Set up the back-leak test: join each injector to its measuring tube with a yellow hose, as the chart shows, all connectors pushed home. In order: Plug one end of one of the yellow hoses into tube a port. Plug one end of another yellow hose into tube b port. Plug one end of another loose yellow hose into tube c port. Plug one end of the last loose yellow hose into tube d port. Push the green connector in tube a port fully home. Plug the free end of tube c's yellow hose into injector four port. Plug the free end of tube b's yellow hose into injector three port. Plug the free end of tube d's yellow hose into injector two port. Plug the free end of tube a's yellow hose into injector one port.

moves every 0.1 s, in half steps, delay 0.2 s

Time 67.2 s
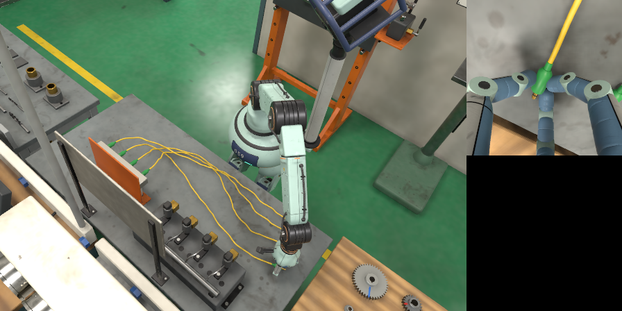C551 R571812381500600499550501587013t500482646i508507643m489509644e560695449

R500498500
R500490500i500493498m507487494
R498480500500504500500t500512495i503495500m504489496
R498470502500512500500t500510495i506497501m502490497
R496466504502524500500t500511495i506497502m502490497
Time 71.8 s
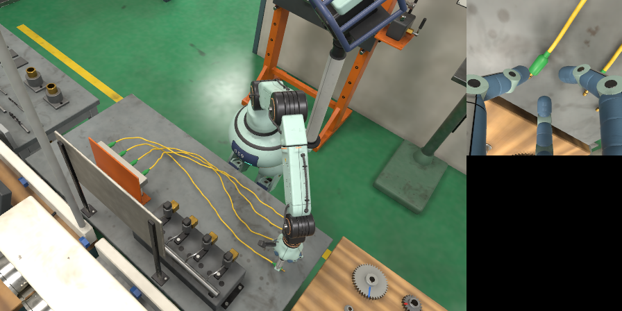C551 R571802382500600500549500587038t500473646i523514646m477514647e559690453

R500510500
R500520500
R498528500
R498532500
R498530500
R500526500
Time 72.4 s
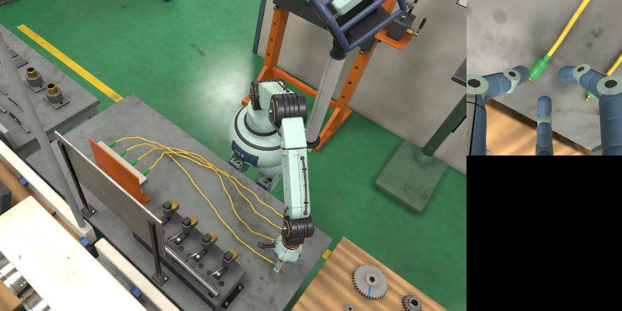C551 R571807382500600500549500587038t500473646i523514646m477514647e559693451

R500518500
R500512498
hold
hold
Rt500506500i496497500m504497500
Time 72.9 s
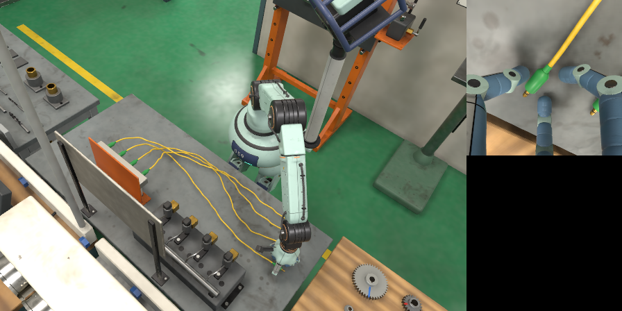C551 R571812382500600500549500587038t500473646i523514646m477514646e559695449

Rt500512500i491494500m509494500
Rt500512500i491494500m509494500
Rt500511500i490494500m510494500
R500504502t500501500i500499500m500499500
Rt500505497i494496497m505496497
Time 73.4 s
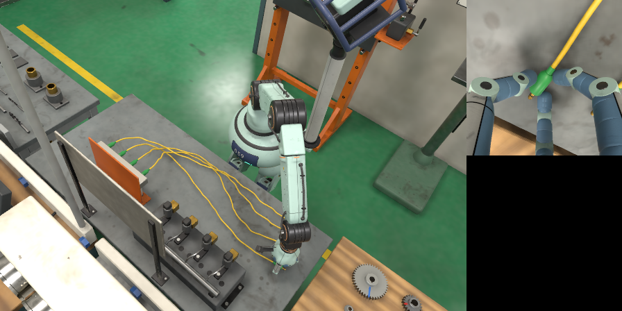C551 R571811382500600500549500587020t500483647i516510647m485510647e559695449

Rt500510494i489492493m510493493
Rt500514492i484490490m514491491
Ri486489491m511492493
Rt500513494i489489492m506493496
Ri491488493m502494498
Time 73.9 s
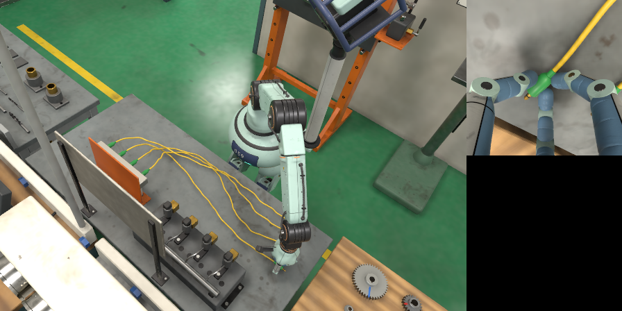C551 R571812382500600500549500587013t500483646i511510645m492507643e559695449

R500494500i492487493
R500486502500502500500
R498476502500510500500t500513494i495488495m500495499
R498468502500518500500t500511495i497490497m497497501
R496466502500528500500
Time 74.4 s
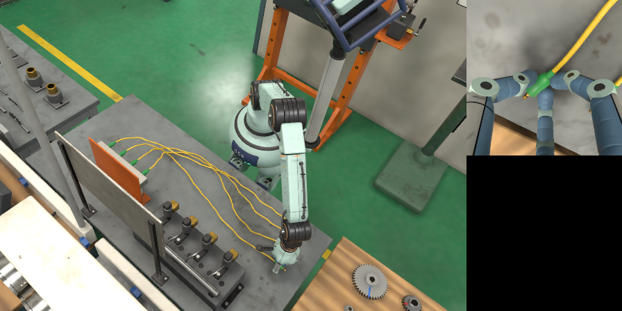C551 R571808382500600500554500584013t500482647i512509645m491507643e559693450

R496466504500536498500t500510496i492494496m504496498
R494468506500536498500m505495497
R492474508500530500500
R494480506502520500500
R496486504502512500500
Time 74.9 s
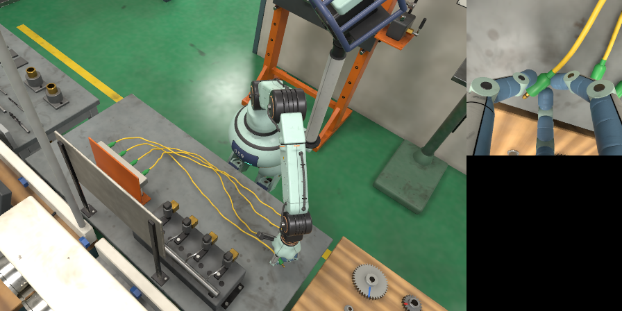C551 R569800384500600500576500565013t500482647i511510645m491507644e558688454

R496492502500506500500
hold
hold
hold
R487492511500506500500
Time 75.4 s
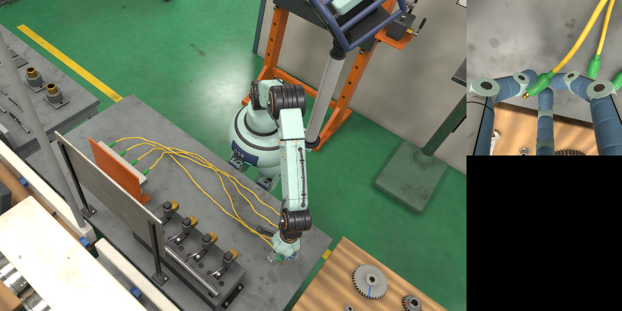C551 R569798384500600500578500562013t500482647i511510645m491507644e557686455

R471482525500512500500
R448470542500522500500
R431464555502534500500
R423462560502544500500t500511495i492492495m505495497
R417466560502552500500t500513494i491491494m506494495
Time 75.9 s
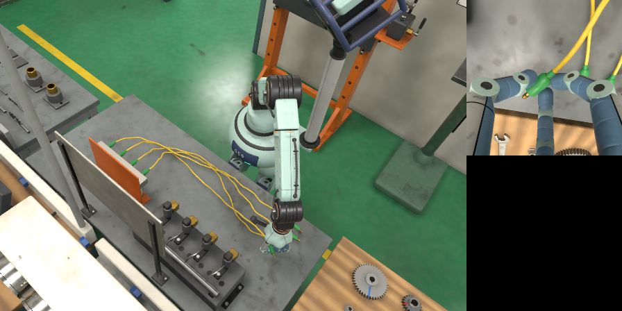C551 R558793393500600500588500548013t500482647i511510645m491507644e552678463

R415472560502554500500t500514494i489490493m508493495
R415478558502554500500t500514493m508493494
R413484556502556500500m508493495
R411488556502556500500t500514493
R405492557502552502500
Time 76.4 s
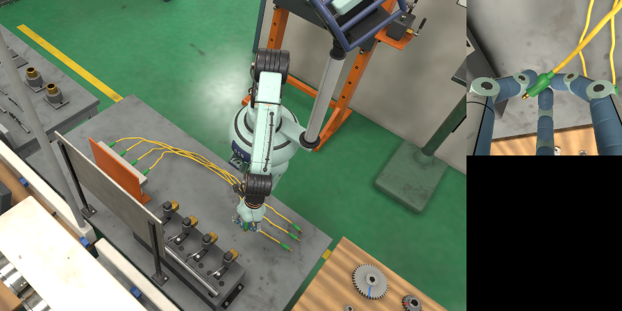C551 R533785410501600500600499494012t500483647i511510645m492507643e542668476

R401496557502548502500
R399498557502538500500
R399498555502528500500
R401500549500514502500
R406502543
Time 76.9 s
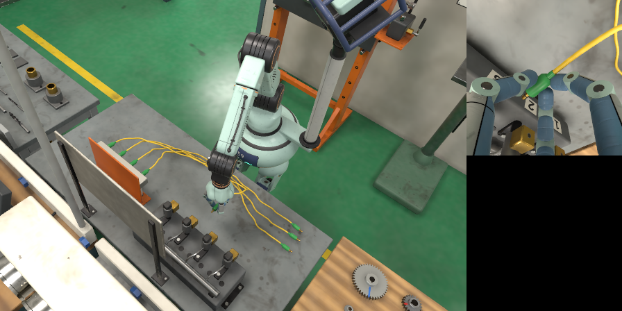C551 R509784424501600500592499460012t500483647i510510645m492507643e534665485

R418504532
R435504521
R453504510
R472504505502500502500t500510495i495492496m503496498
R488502501
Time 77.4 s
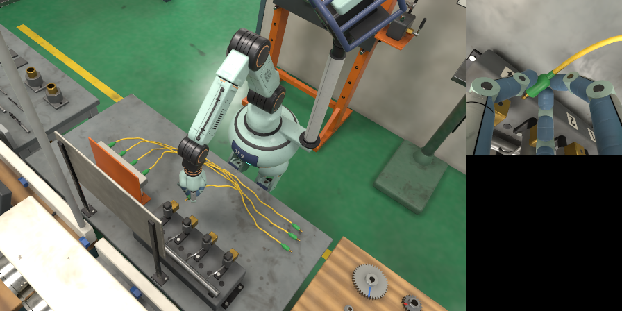C551 R489785432501600500591499458012t500483647i510510645m492507643e526667487

hold
R500500500
hold
R500500498
R494498494500498500500
R489498489
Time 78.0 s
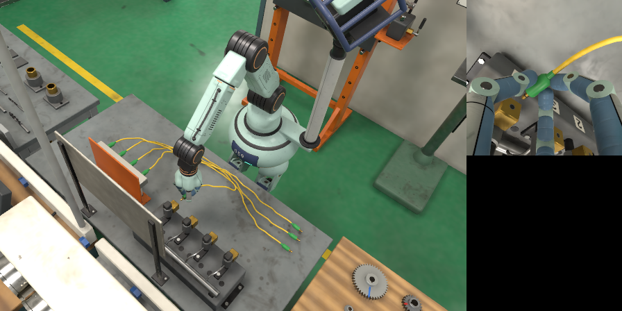C551 R487785432500600501591500458013t500483647i511510645m492507643e526667487

R487498487500498500500
R489498487
R491500490
R492500494
R494500494
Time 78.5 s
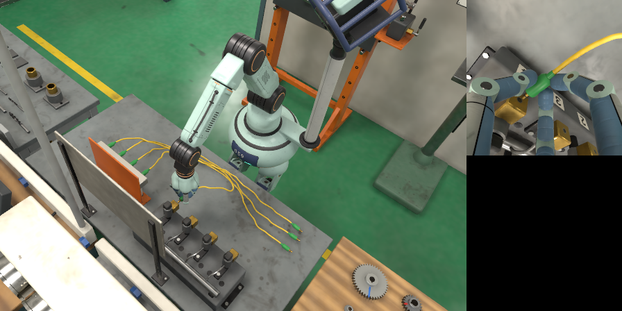C551 R484785429500600501591500459013t500483647i511510645m492507643e524669485

R494500494
R496500494
R496500494
R496500496
Rt500510496i492491495m505494497
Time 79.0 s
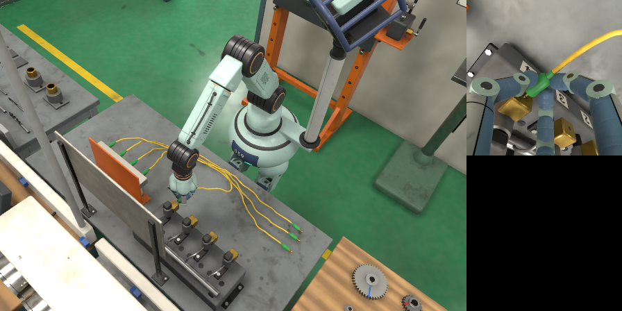C551 R483785428501600501591500459012t500484646i511509645m492507643e523670484

Rt500511495i490491493m507493495
Rt500513494i489490492m508493494
Rt500515493i486488491m510491493
R494500492t500519490i483486488m514489490
R489500485
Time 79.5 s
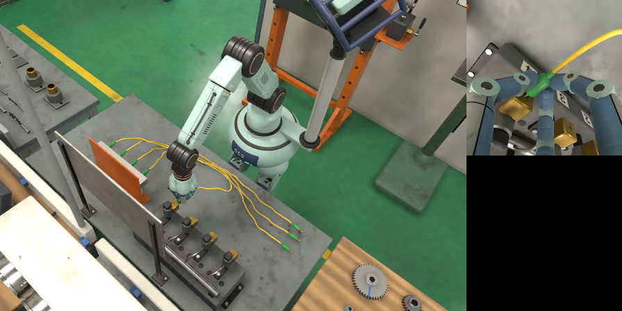C551 R483785428501600501591500459012t500483646i510509644m492507643e523670483

R485500483
R483498481498498502500t500520489i483485487
R485500479
R487498481
R487498483
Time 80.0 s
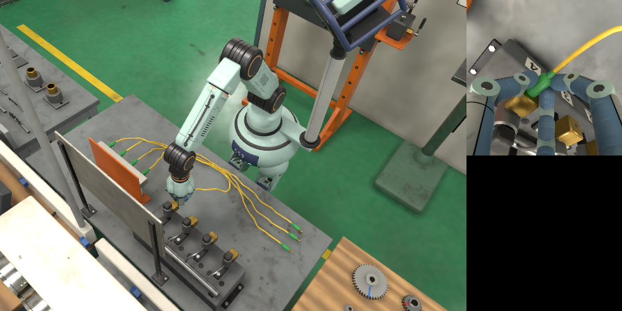C551 R481785426501600501592500460011t500483646i511510645m495507642e522672482

R489498485
R494498492
R500498498
R502498500
R502498502i483486488m513489490
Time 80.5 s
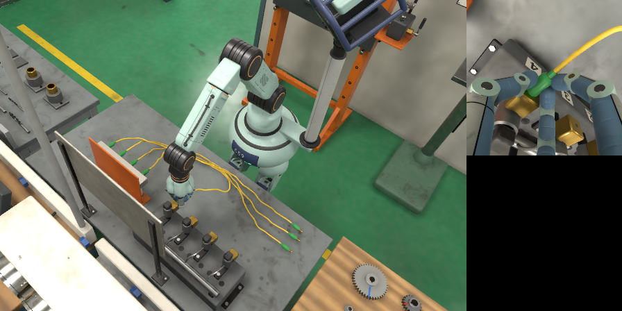C551 R481785426500600501591500460011t500483646i510510644m494507643e522671482

hold
hold
R502500500t500515493i488489492m510491493
R504498502t500505498i496496498m503497498
R506498506t500499500i501500500m499500500
R509496512
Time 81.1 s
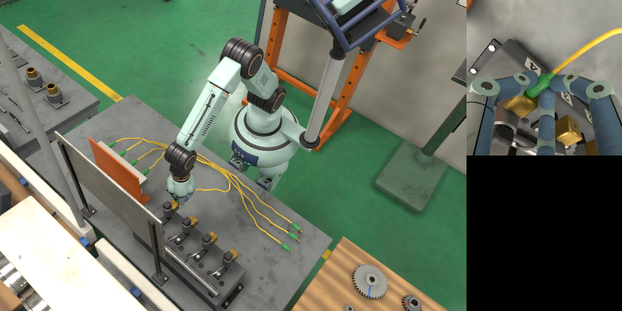C551 R481785426500600500592500460011t500483647i509510644m494507643e523671483

R517490521t500498499i503502500m498501500
R523484523t500497500i505503501m497502500
R529480519t500491500i510504502m488505502
R541480512t500493500i510502502m487505503
R568486503500492498500i508501502m488503503
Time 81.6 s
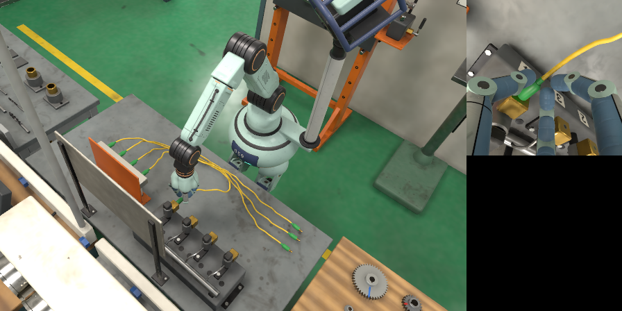C551 R486782431500600500592500460021t500478647i514512645m490510643e527666487

R594492497500482498500i505500501
R609500487500468500500m496501501
R615508482500458500500i502500500
R613514478500450498500
R609518475500444498500
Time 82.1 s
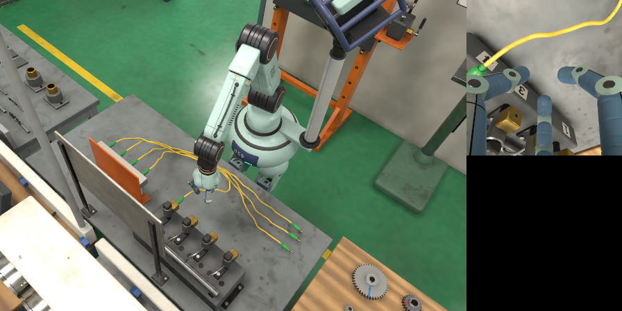C551 R508780430499600500597501477037t500473646i522513647m478513646e537662491

R605518475500442498500
R601518475500442498500
R599518477500444498500
R599520475500442500500
R601520475500442500500
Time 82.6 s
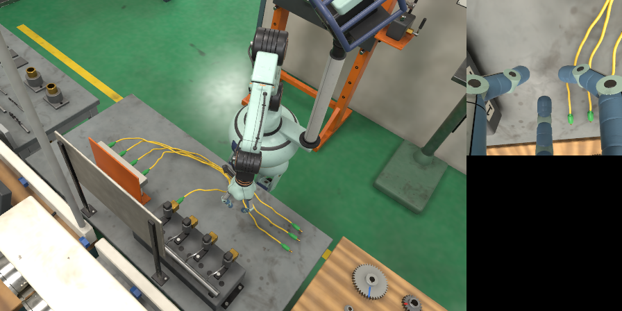C551 R537785423500600500596500529038t500473646i523513647m477514646e545663486

R603520475500442498500
R607522475500444498500
R611526473498448498500
R607532473498456498500
R597536477500464498500
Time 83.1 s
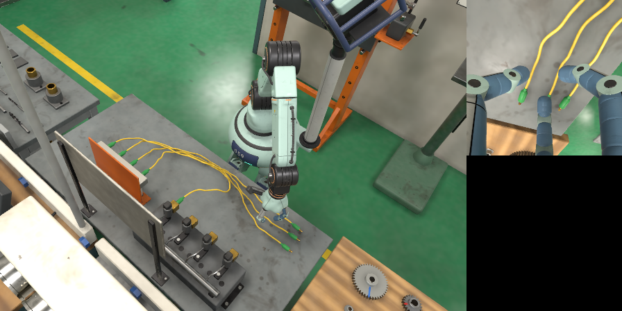C551 R569791416499600500563501577038t500473646i523513647m477514646e555668476

R579538480500478498500
R559536485
R537530490
R520522495
hold
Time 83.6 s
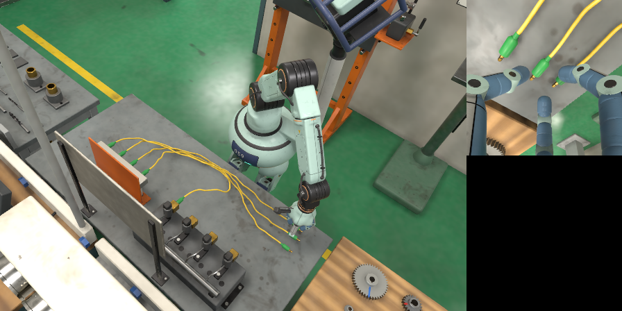C551 R587800411499600500549500587038t500473646i523513647m477514646e566675467

hold
R500500500
hold
R500502500
R496510504
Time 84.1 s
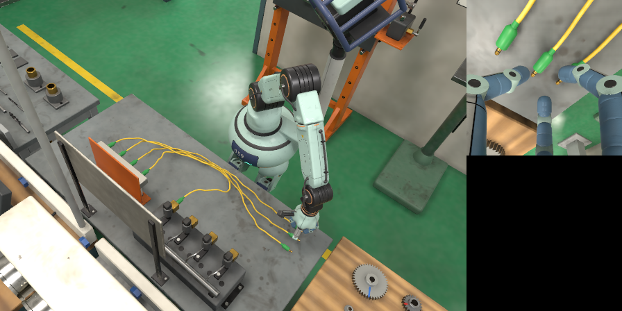C551 R589802411500600500549500587038t500473646i523513647m477514646e566676466

R494518508
R494526508
R494532508
R496532504
R498528500
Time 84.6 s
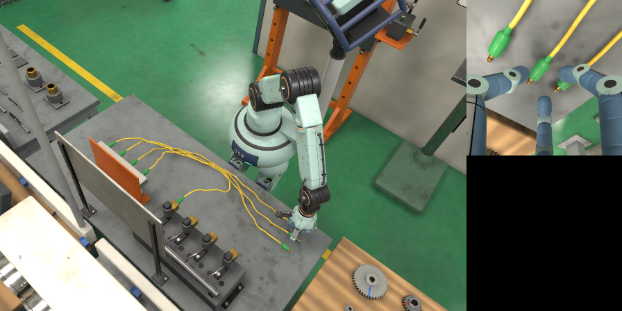C551 R588808412500600500549500587038t500473646i523513647m477514646e566678464

R500520500
R500512500
hold
hold
hold
